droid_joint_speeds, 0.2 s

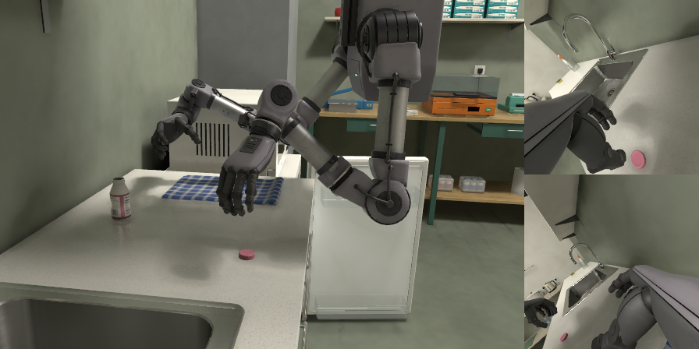R joints 32 -12 85 61 -93 13, 535 56 1079, -54 75 -38, 81 58 0, 75, tips 15 2 125, 25 92 126, 5 92 125, -15 93 122, -37 90 109. L joints -5 12 137 -21 -111 49, 344 385 1028, 0 0 -100, -55 -84 0, 42, tips 15 -18 124, 23 -75 125, 5 -75 125, -13 -76 122, -34 -76 109. Torso joints 530. Base. Camera 259 1233 1333, 5 -96 -28, -100 -5 2

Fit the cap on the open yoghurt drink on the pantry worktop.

[0.00, 0.00, -0.01, 0.00, 0.01, -0.01, 0.22, 0.000, 0.000, 0.000, 0.000, 0.000, 0.000, 0.000, 0.000, 0.000, 0.000, 0.000, 0.000, 0.000, 0.000, 0.000, -0.01, 0.00, -0.01, 0.00, 0.01, 0.01, 0.56, 0.000, 0.000, 0.000, 0.000, 0.000, 0.000, 0.000, 0.000, 0.000, 0.000, 0.000, 0.000, 0.000, 0.000, 0.000, -0.089, 0.000, 0.000, 0.00]
